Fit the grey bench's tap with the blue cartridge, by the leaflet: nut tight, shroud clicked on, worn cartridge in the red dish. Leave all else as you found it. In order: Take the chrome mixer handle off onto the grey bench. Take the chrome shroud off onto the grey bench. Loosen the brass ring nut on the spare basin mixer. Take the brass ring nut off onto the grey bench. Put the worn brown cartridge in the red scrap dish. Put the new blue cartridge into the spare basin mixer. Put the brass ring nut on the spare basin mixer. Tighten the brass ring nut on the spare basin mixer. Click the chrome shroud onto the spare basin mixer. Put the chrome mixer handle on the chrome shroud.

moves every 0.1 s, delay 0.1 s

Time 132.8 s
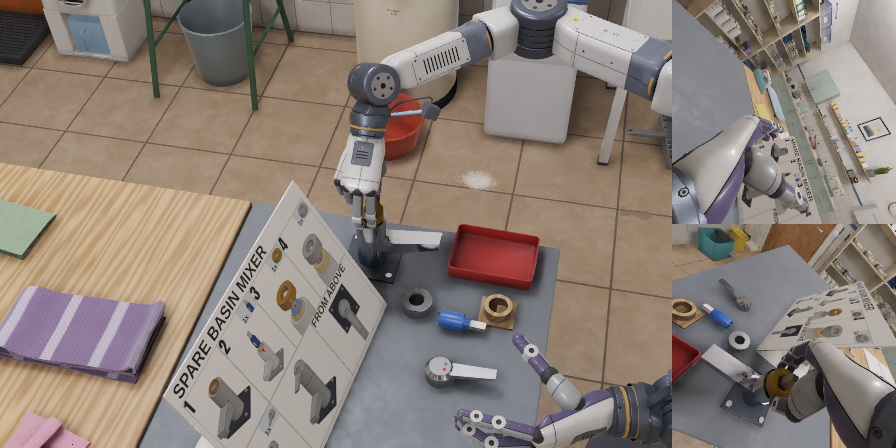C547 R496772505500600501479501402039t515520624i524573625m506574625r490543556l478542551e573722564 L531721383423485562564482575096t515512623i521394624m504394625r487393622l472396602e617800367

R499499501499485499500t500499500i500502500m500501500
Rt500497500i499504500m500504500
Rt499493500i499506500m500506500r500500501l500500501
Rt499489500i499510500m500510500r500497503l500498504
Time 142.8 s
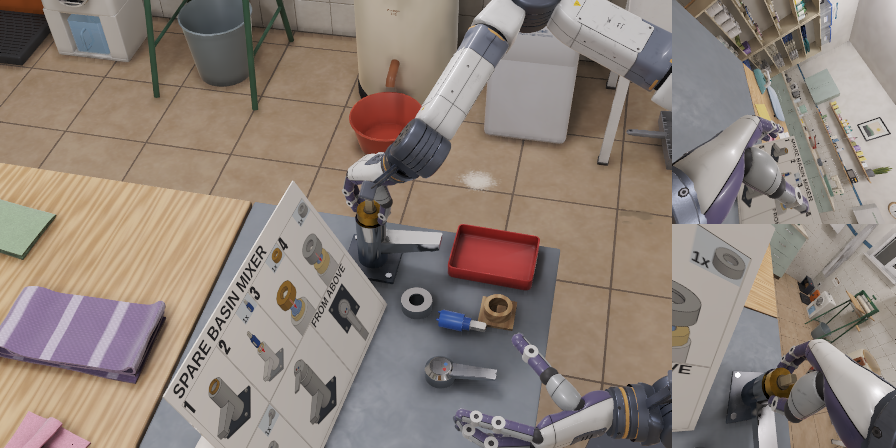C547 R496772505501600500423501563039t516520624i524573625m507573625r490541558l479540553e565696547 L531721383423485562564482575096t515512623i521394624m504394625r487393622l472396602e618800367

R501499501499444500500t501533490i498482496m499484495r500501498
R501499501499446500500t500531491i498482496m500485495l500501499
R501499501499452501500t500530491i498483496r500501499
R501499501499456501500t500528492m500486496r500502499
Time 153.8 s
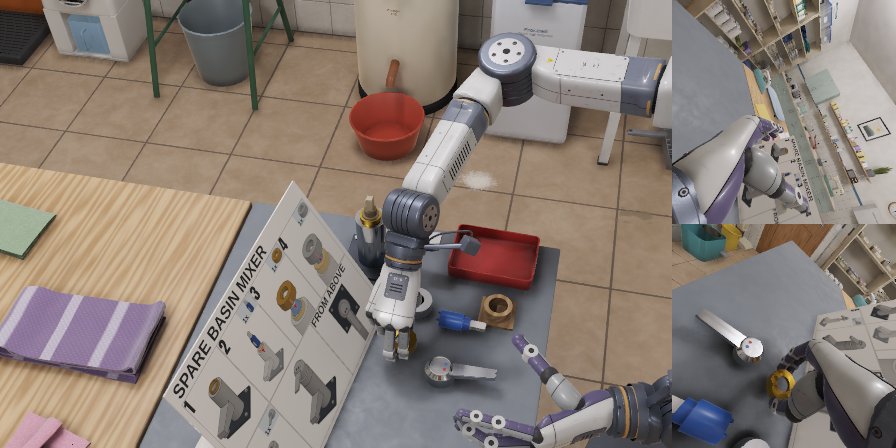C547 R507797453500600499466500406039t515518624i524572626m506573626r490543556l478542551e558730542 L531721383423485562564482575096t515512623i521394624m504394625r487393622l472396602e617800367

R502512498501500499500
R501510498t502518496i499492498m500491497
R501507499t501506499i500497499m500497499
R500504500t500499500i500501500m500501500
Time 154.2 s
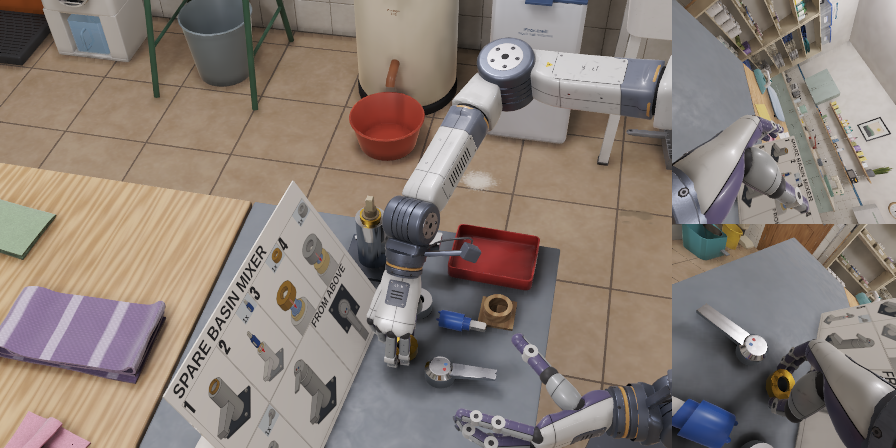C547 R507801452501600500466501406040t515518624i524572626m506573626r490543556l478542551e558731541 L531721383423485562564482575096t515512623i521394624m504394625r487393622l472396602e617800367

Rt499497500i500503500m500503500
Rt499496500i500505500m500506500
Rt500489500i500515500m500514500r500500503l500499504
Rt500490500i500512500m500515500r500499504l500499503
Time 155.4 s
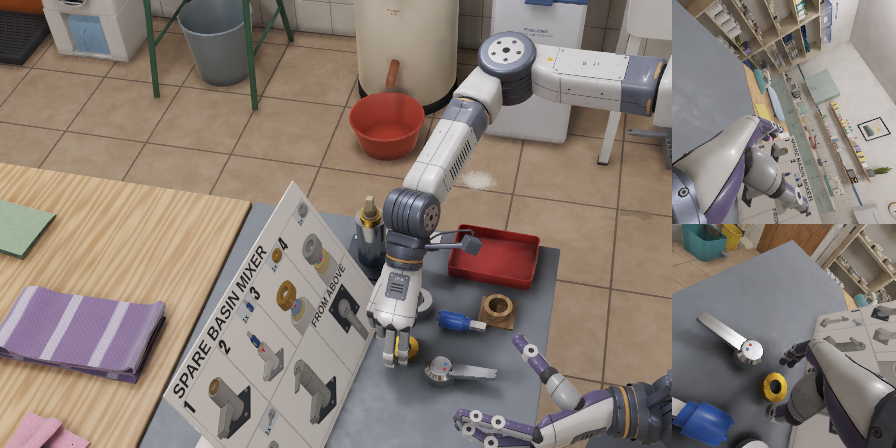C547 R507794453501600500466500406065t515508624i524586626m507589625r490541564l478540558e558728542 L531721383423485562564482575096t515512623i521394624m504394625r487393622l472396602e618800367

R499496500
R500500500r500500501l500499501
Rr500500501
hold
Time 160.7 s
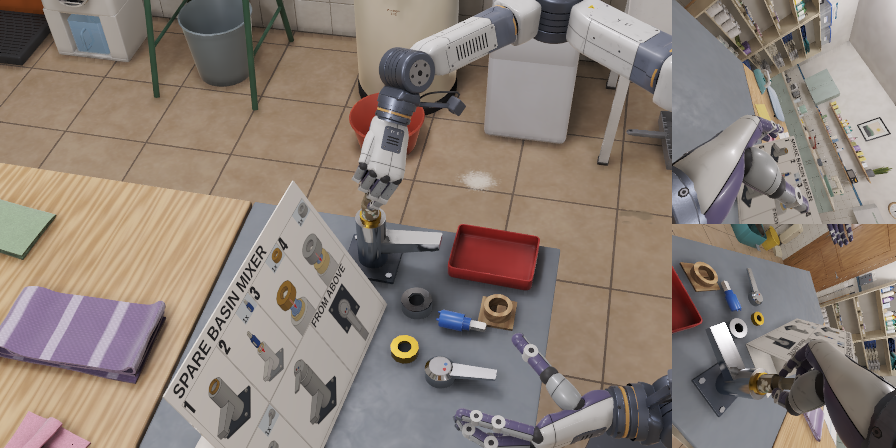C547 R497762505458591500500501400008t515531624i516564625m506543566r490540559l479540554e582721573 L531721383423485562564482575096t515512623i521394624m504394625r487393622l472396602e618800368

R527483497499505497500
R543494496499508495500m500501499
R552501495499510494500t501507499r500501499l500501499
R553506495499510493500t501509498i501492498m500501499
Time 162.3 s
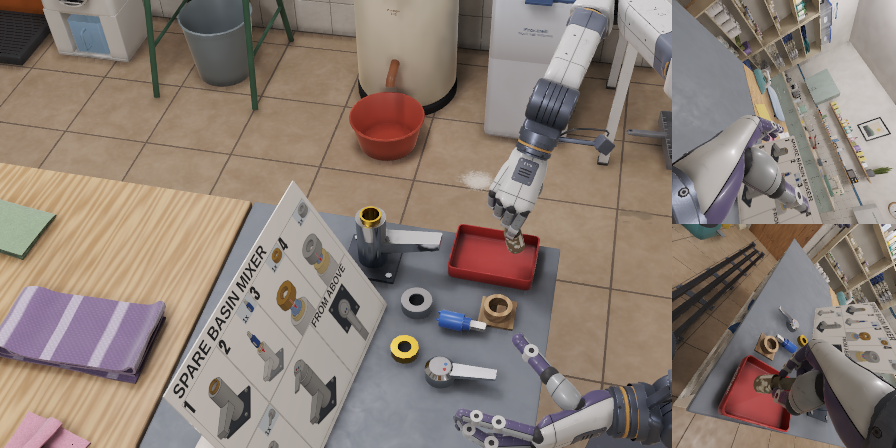C547 R557780497486599508456501410008t515531624i516563625m507545562r490543556l478542551e612724588 L531721383423485562564482575096t515512623i521394624m504394625r487393622l472396602e618800367

Rm500500501l501500501
R500500500t500507498
hold
R500503500500501500500t500506498i500495498m500500501r500500501
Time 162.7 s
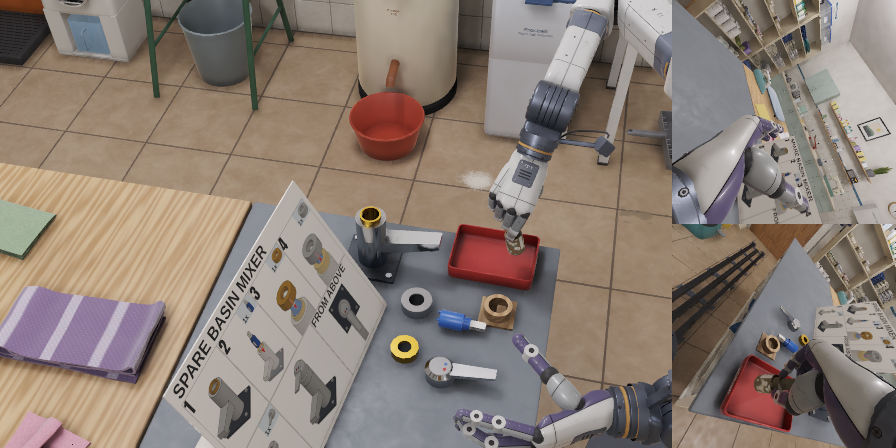C547 R557780497486599508456501410009t515531624i516563625m507545563r490543556l478542551e612724588 L531721383423485562564482575096t515512623i521394624m504394625r487393622l472396602e618800367

R500507499t500505499i500495499
R500515498t501504499m500500502r500499502l500499501
R500523498499500500500i501495499
R498524500m500499502l500499502
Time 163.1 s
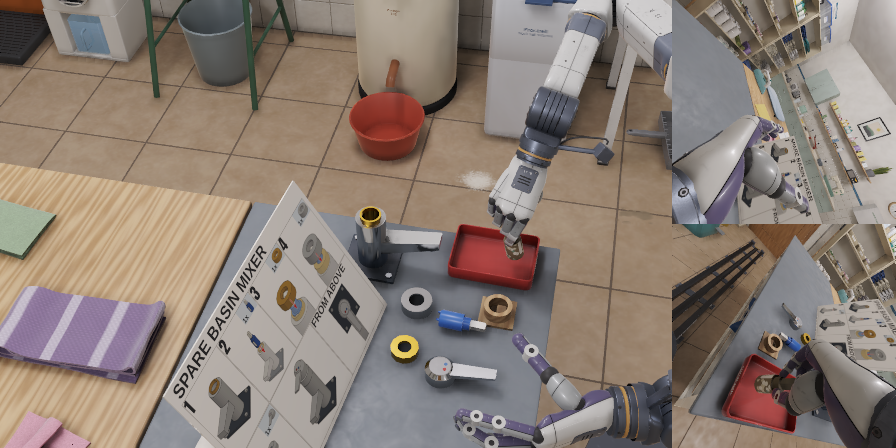C547 R557784497486599508455501411009t515531624i515563625m507545564r490542558l478541552e611724587 L531721383423485562564482575096t515512623i521394624m504394625r487393622l472396602e618800367

R494519502t500504499m500499502r500500501
R488511505
R484508507i500496499
R483511508t501506499i500495499e496499500
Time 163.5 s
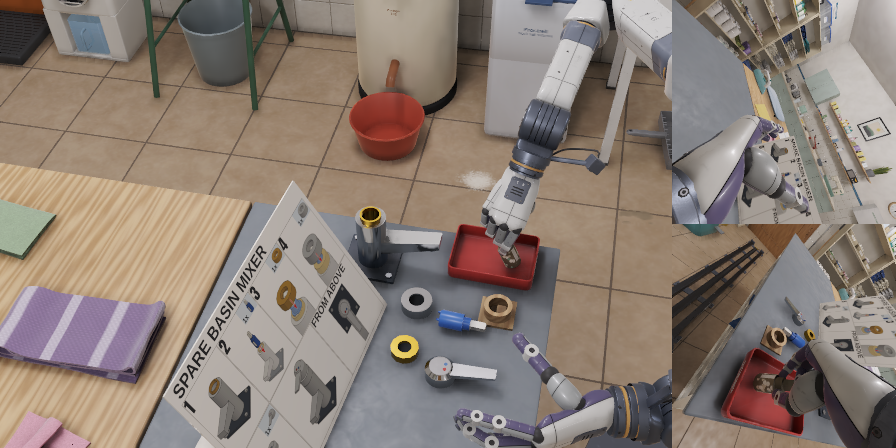C547 R554790498486599507455500411008t514530624i516563625m507544566r490542559l478541554e609726587 L531721383423485562564482575096t515512623i521394624m504394625r487393622l472396602e618800367

R484514508t502507499m500501499e495499499
R485513507t501505499r500500499l501500499e495501498
R489513505i500498500l501500500e495502498
R492513504t500499500i500501500m500500501r500500501e496502499
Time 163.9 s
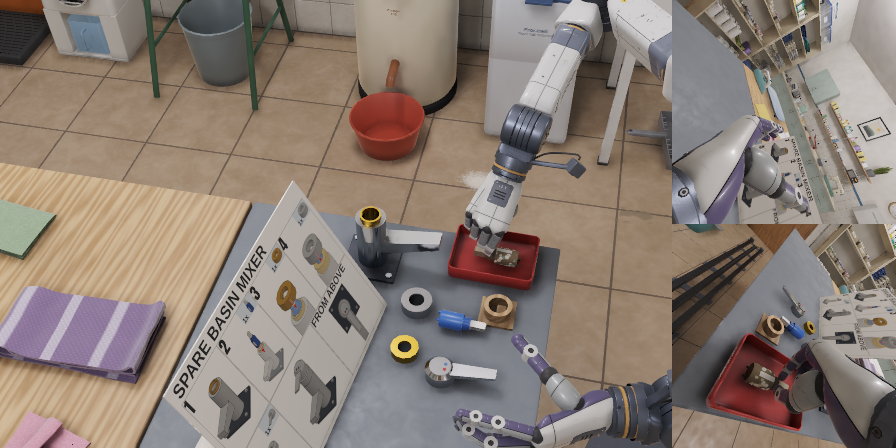C547 R548795501486599507455500411001t516536623i516558624m507544565r490542559l479541553e608726586 L531721383423485562564482575096t515512623i521394624m504394625r487393622l472396602e617800367

R494511502t499493501i499507501m500500502l501499502e496501499
R497507501t499487501i499512501m499499507r500500504l501498503
Rt500486501i499513501r500498506l500499505
hold
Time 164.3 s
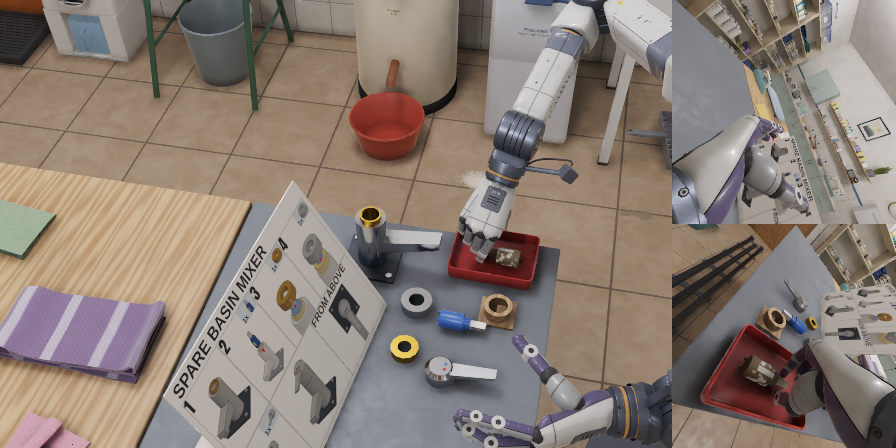C547 R546799502486599507455500411014t515527624i515567625m506544570r490542561l479539555e606727586 L531721383423485562564482575096t515512623i521394624m504394625r487393622l472396602e617800367

R500500500m500500502
Rm500500502r500500502l500500502
R499499500
R500494500
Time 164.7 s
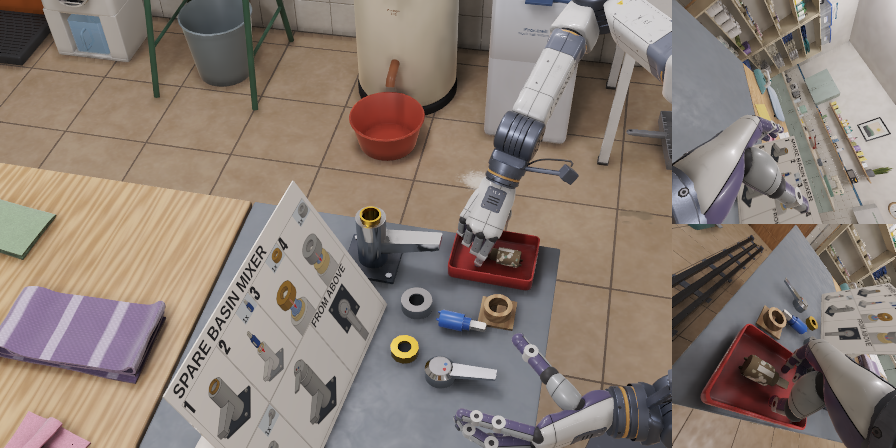C547 R546799502486599507455500411024t515520624i515574626m506543573r490540566l479539559e606727586 L531721383423485562564482575096t515512623i521394624m504394625r487393622l472396602e618800367

R500487500
R500480500500500501500
R500476497
R497477483501498504500
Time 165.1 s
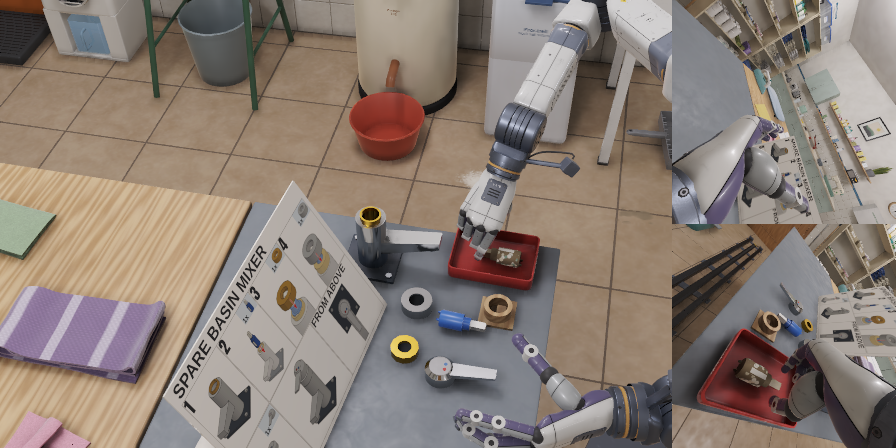C547 R546793502485599507455499411024t515520624i515574626m506543574r490540566l479539560e607726586 L531721383423485562564482575096t515512623i521394624m504394625r487393622l472396602e618800367

R493481468503497506500
R490488455504496509500
R488494449504495511500
R489500447504495512500e447506464
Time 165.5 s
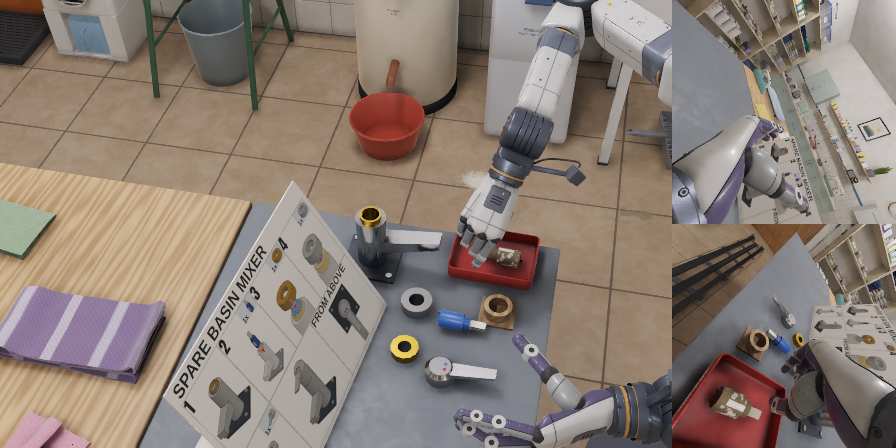C547 R542787489476597510459499409024t515520624i515574626m506543574r490540566l479539560e597725582 L531721383423485562564482575096t515512623i521394624m504394625r487393622l472396602e617800367

R490502448504495511500e449506460
R491504453503495510500
R492506461503496508500
R494506474502498505500
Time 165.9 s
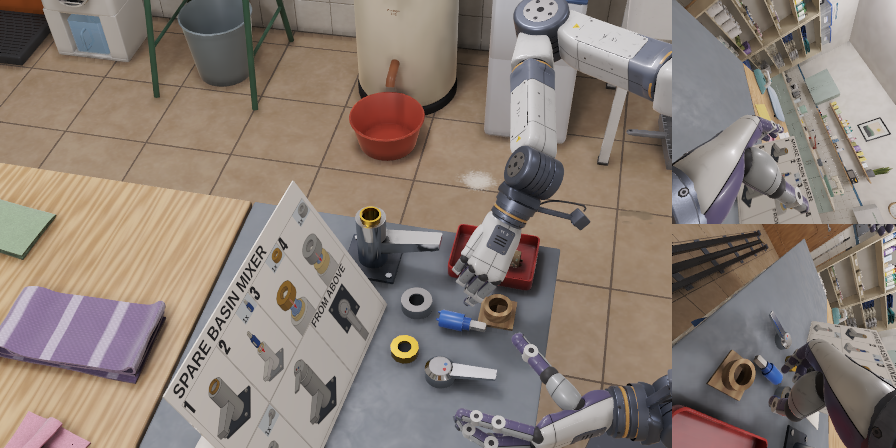C547 R537788470462592514465500406024t515520624i515574626m506543574r490540566l479539560e577728568 L531721383423485562564482575096t515512623i521394624m504394625r487393622l472396602e618800368

R497505485501499503500
R499504493500499502500
R500503497
R499502499
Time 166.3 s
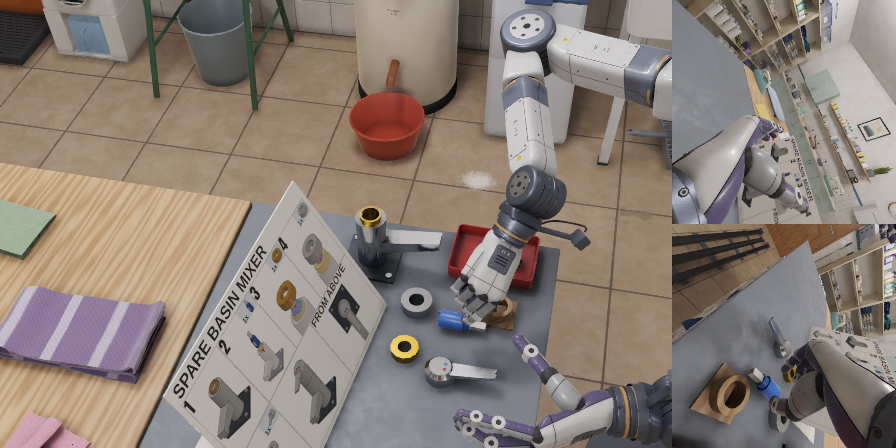C547 R535789464458590515467500406024t515520624i515574626m506543574r490540566l479539560e570731561 L531721383423485562564482575096t515512623i521394624m504394625r487393622l472396602e618800367

hold
hold
hold
R501505499
R501512499
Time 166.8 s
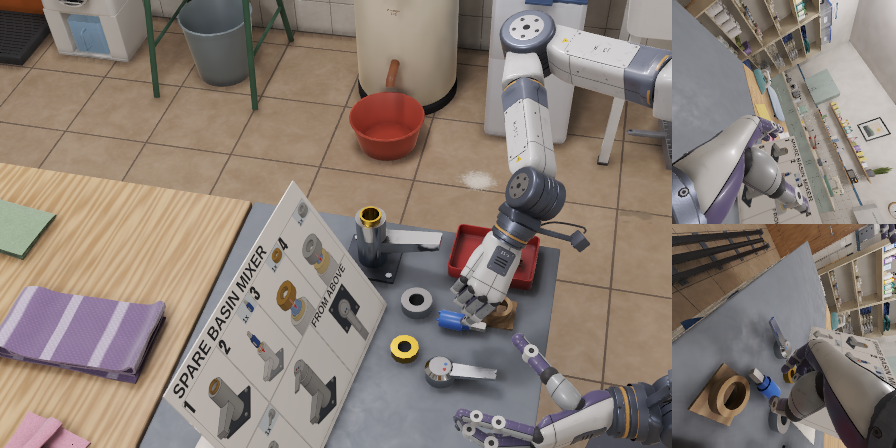C547 R535790464458590514467500406024t515520624i515574626m506543574r490540566l479539560e570731561 L531721383423485562564482575096t515512623i521394624m504394625r487393622l472396602e618800367

R501519499
R501521499
R501518499
R500513499t500507500i500493500
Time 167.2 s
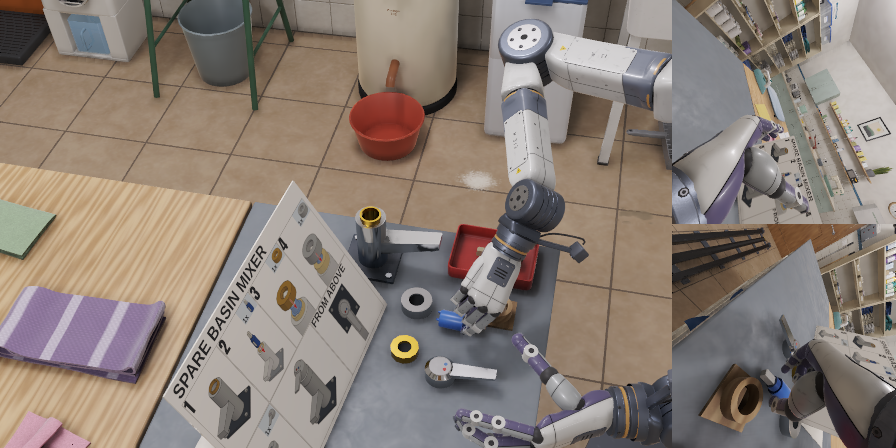C547 R536797463458590514467500406024t515520624i515574626m506543574r490540566l479539560e570736560 L531721383423485562564482575096t515512623i521394624m504394625r487393622l472396602e618800367

R500508500t500513500i501487500
Rt500513500i501487500
R500501500t500506500i500496500
Rt500505498i500493498r500500499l500500499
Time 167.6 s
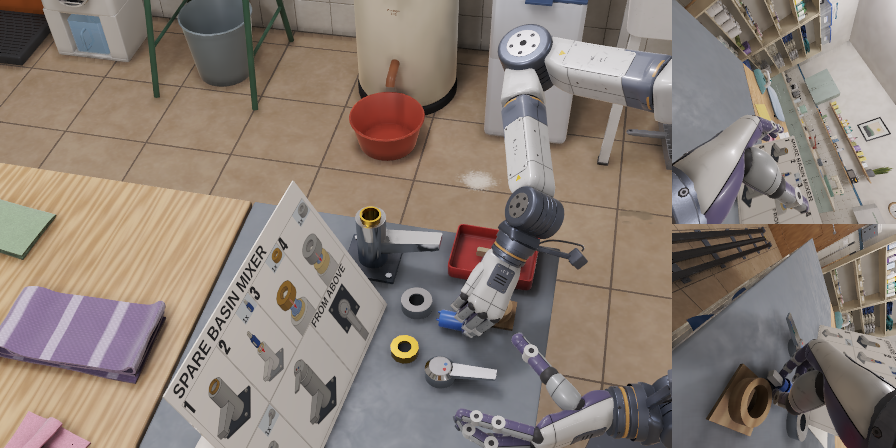C547 R536800463458590514467500406009t515530625i516564626m506543574r490540566l479539560e570738559 L531721383423485562564482575096t515512623i521394624m504394625r487393622l472396602e618800367

Rt501511496i502487495m500500497r500500497l501500497
Rt502516494i503482493
Ri503484494m500500497r500500497
R500497500t501517495m500500497r500500497l501500497e499496500
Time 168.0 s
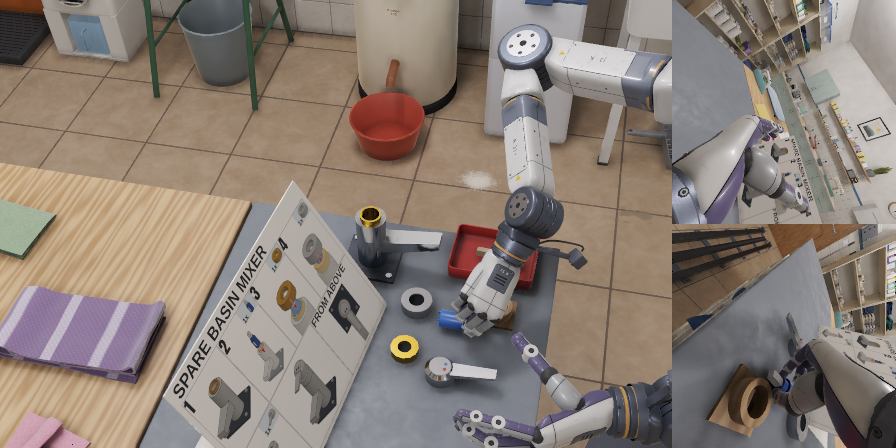C547 R535800463458590514467500406008t515530624i516561625m506543571r490540564l479539557e570738559 L531721383423485562564482575096t515512623i521394624m504394625r487393622l472396602e618800367

R500493500499501499500i502485495m500500497r500500497e499493501
R499487501497503497500m500500497r500500497e501491504
R497481503494505494500t502517495m500500497r500500497l500500498e504489507
R495476505492507492500
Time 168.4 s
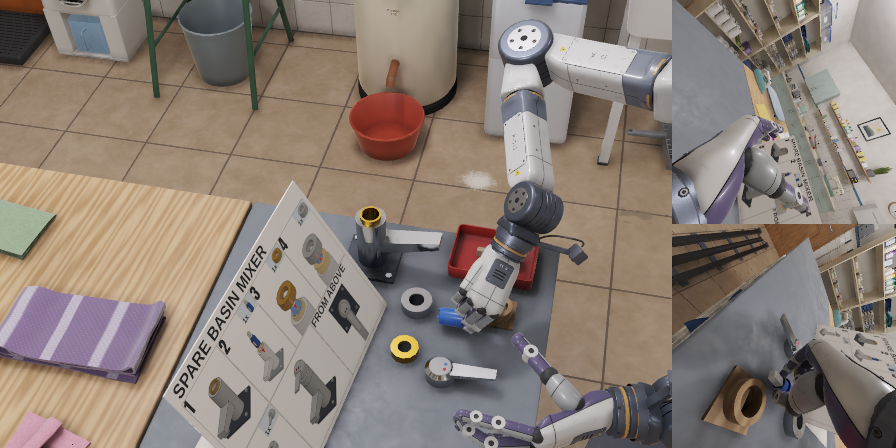C547 R535797463461591513465498406007t515531624i516562625m506544568r490540560l479539555e570736560 L531721383423485562564482575096t515512623i521394624m504394625r487393622l472396602e618800367

R492473508490510490500t502516495m500500497r500501497l500501498
R489473509489511489500
R487474511489511488500m500500497l500501499
R487476512489511488500
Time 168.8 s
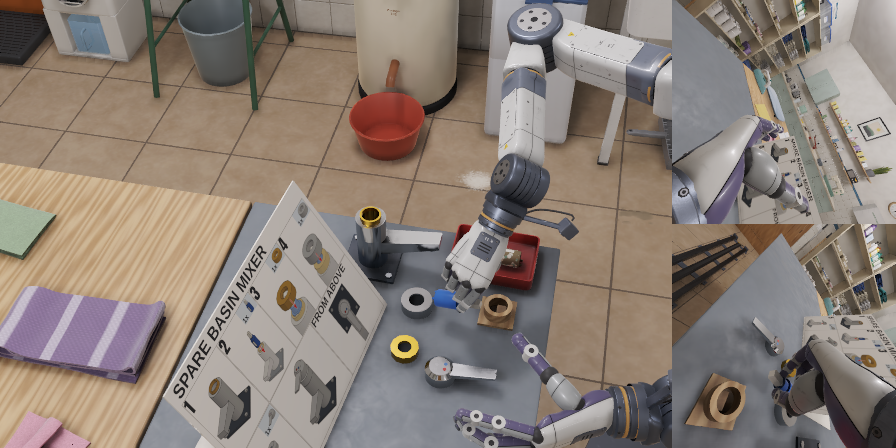C547 R533787466474597504452491413007t515531624i516562625m506544565r491541558l479540552e574731565 L531721383423485562564482575096t515512623i521394624m504394625r487393622l472396602e617800367

R486479513489511488500m500501498r499501499l500501499
R485480514488511489500
R485482514488511489500
R486483514488511489500r500501499l500501499
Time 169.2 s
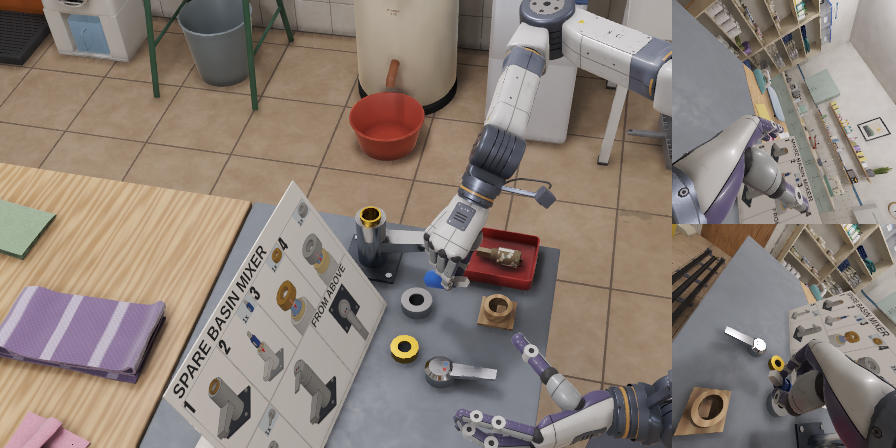C547 R528778471489599490438485423008t515531624i515562625m506545563r490542557l479541551e579728570 L531721383423485562564482575096t515512623i521394624m504394625r487393622l472396602e617800367

R485484514489511488500
R484485515489511488500
R484486515488511488500
R485487516488512488500e509497507
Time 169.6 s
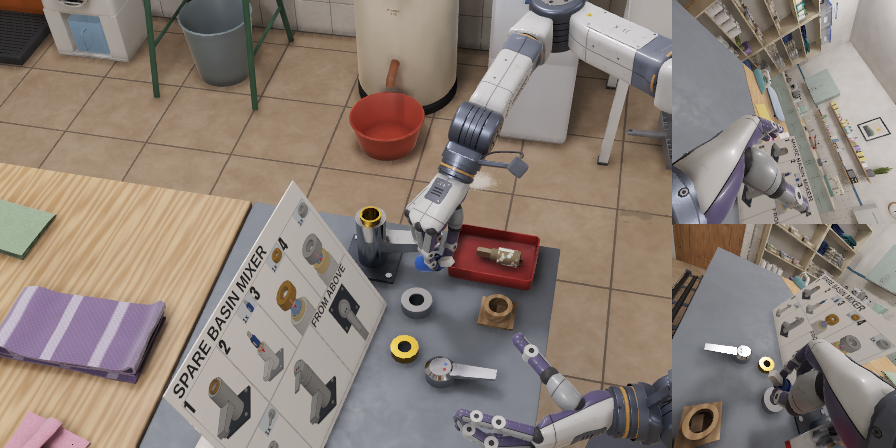C547 R523772476502597474424485436008t515531624i515562625m506545563r490542556l478542551e583727574 L531721383423485562564482575096t515512623i521394624m504394625r487393622l472396602e617800367

R485488516489511488500e508495507
R484488516489511488500e507499505
R484489516489511489500e507503505
R484490516489512489500e506503504
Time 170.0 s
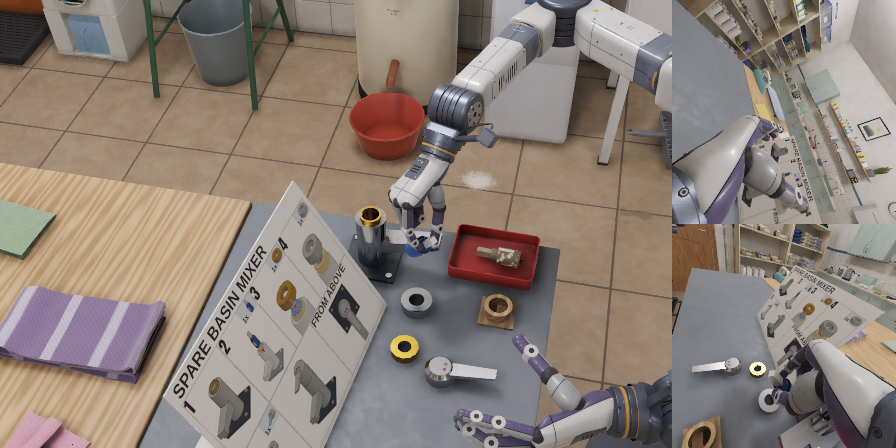C547 R517766482511590458413488451008t515531624i515562625m506545563r490542556l478542551e587726576 L531721383423485562564482575096t515512623i521394624m504394625r487393622l472396602e617800367

R484491517488512488500e505500504
R483490517488511488500e504500503
R483490517488511489500
R483490517489511489500
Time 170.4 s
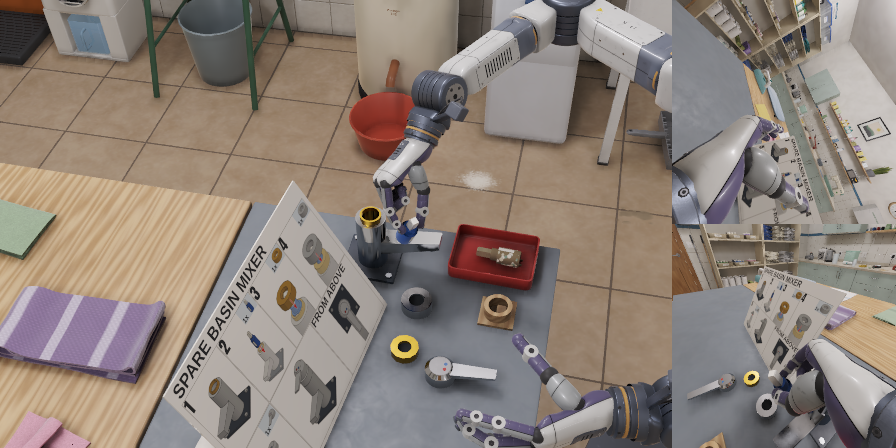C547 R511762488517579441406495467008t515531624i515562625m506545563r490542556l478542551e589726578 L531721383423485562564482575096t515512623i521394624m504394625r487393622l472396602e617800367

R484492518489511488500
R483493518489511488500
R482494519488511488500
R481494520488511488500
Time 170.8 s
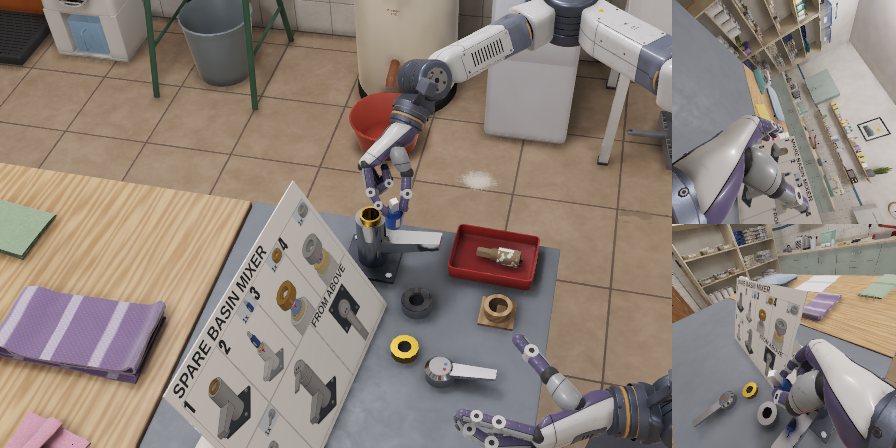C547 R505759495518566427402506482008t515531624i515562625m506545563r490542556l478542551e590727578 L531721383423485562564482575096t515512623i521394624m504394625r487393622l472396602e617800367

R480495521489511489500
R480497520490511489500
R481500519490510490500
R485503515492508492500
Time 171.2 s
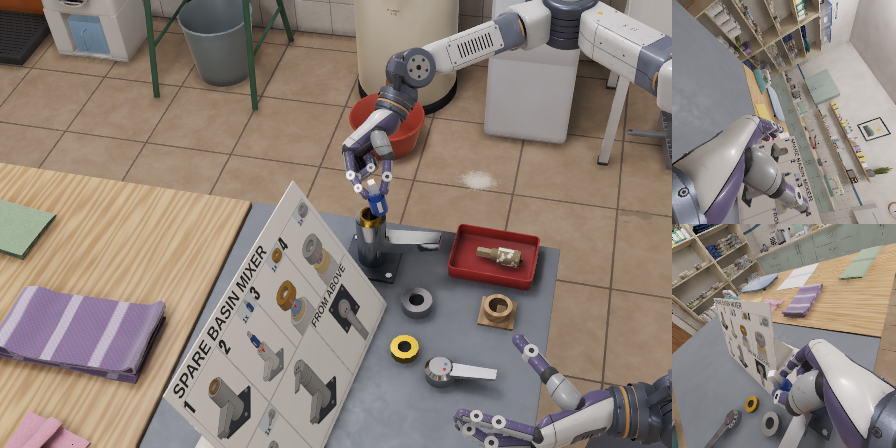C547 R497756503515551415402519495008t515531624i515562625m506545563r490542556l478542551e590729578 L531721383423485562564482575096t515512623i521394624m504394625r487393622l472396602e617800367

R491505509495505495500
R496505504497503497500
R498504502
hold
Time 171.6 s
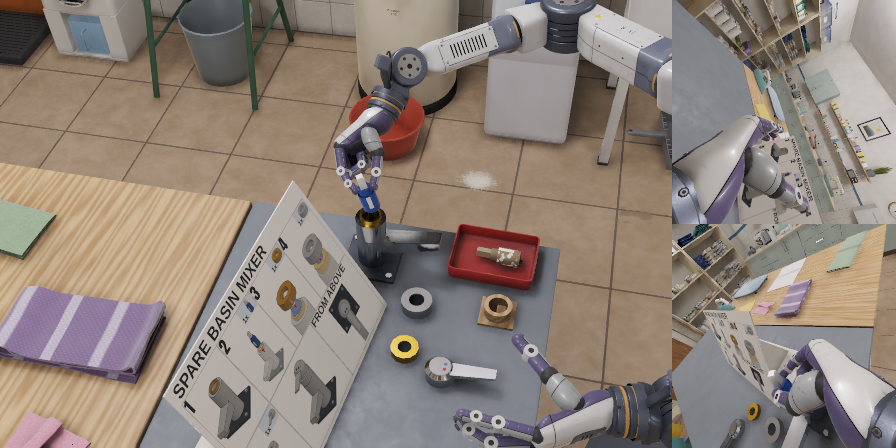C547 R494758506512543411403525499008t515531624i515562625m506545563r490542556l478542551e589731578 L531721383423485562564482575096t515512623i521394624m504394625r487393622l472396602e617800367

hold
R500501500
hold
R500500500
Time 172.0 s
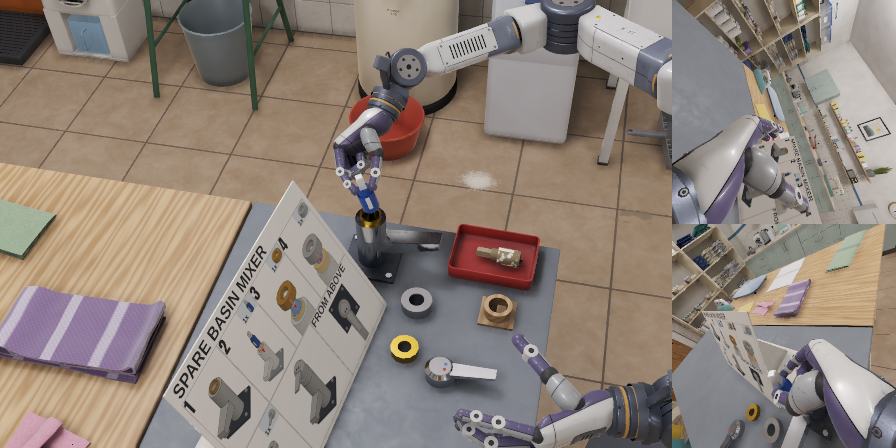C547 R493758507512543411403525500008t515531624i515562625m506545563r490542556l478542551e589731577 L531721383423485562564482575096t515512623i521394624m504394625r487393622l472396602e617800367

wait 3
R499504499500500499500
R498508498500500498500
R498510499
R499508500
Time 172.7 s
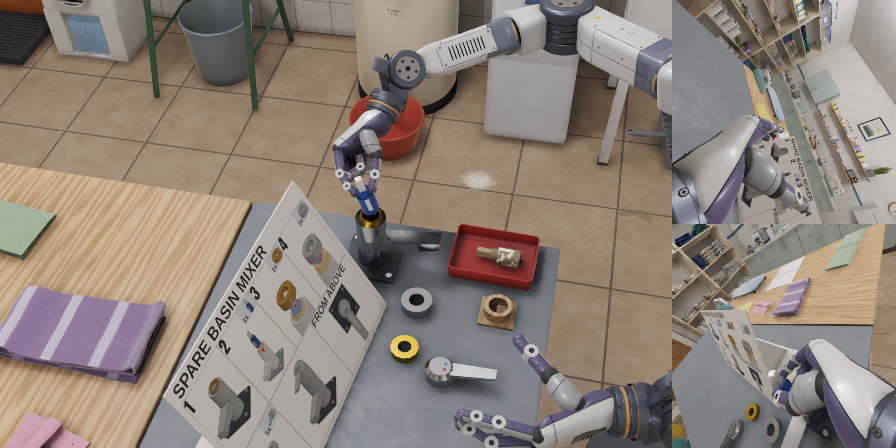C547 R493760506512543411404527500008t515531624i515562625m506545563r490542556l478542551e589732577 L531721383423485562564482575096t515512623i521394624m504394625r487393622l472396602e617800367

R497505500
R496502500500500501500
R500501500500500507500
R505501500499501514500t500516495r500501500
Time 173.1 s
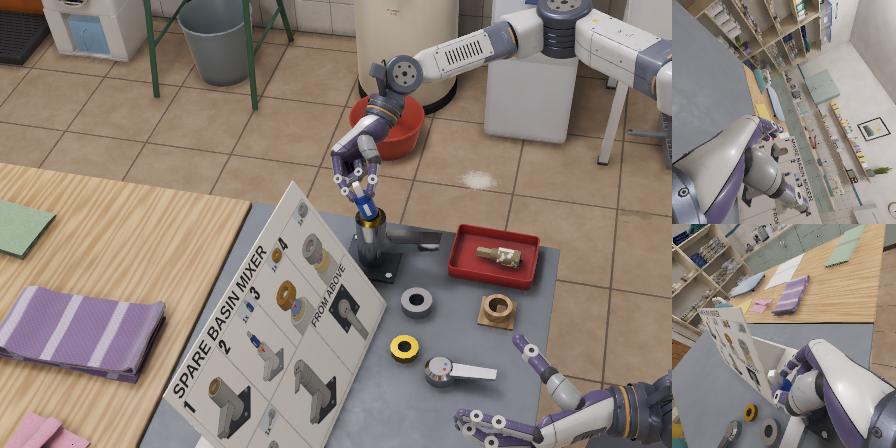C547 R492762506513543411404527499008t516531624i515562625m506545563r490542556l478542551e588733576 L531721383423485562564482575096t515512623i521394624m504394625r487393622l472396602e617800367

R510501501499501518500e518505511
R511501501499500518500
R508504501499500512500
R504508500
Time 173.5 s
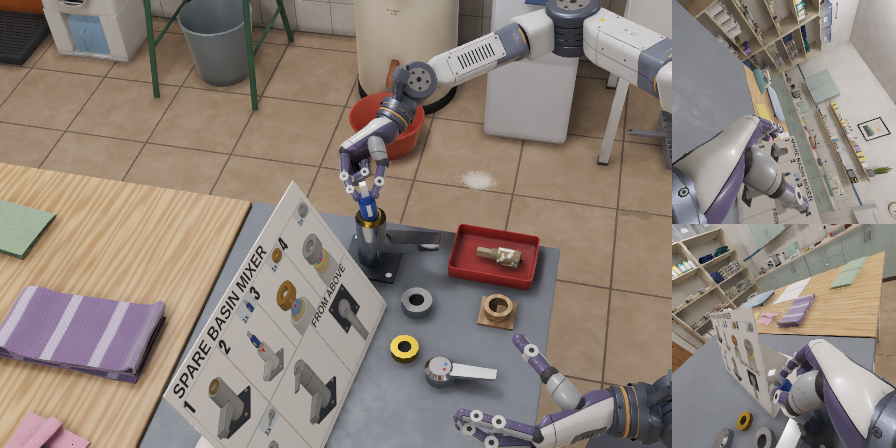C547 R495762506503545411400506500008t515531624i515562625m506545563r490543556l478542551e594735580 L531721384423485562564482575096t515512623i521394624m504394625r487393622l472396602e617800367

R501506500
hold
hold
R500500500503498501500
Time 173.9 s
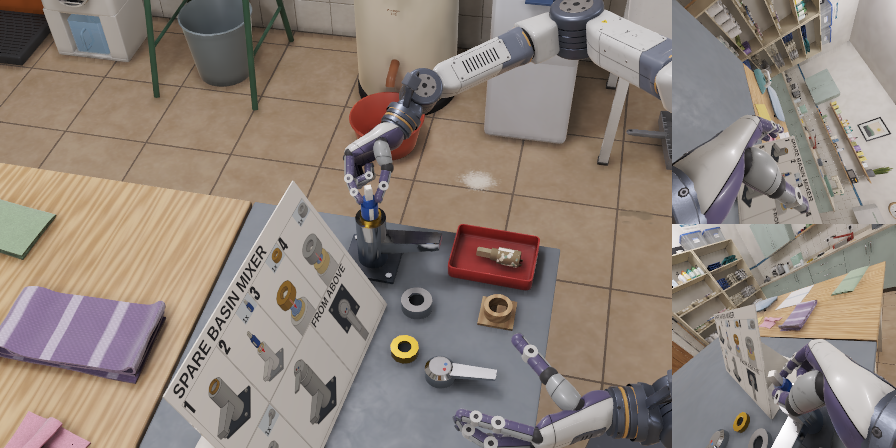C547 R496764506501544410400501500008t515531624i515562625m506545563r490543556l478542551e595736580 L531721383423485562564482575096t515512623i521394624m504394625r487393622l472396602e618800367

R500499500506496502500
R499499499510493502500
R499499498513491502500
R499499498515490502500
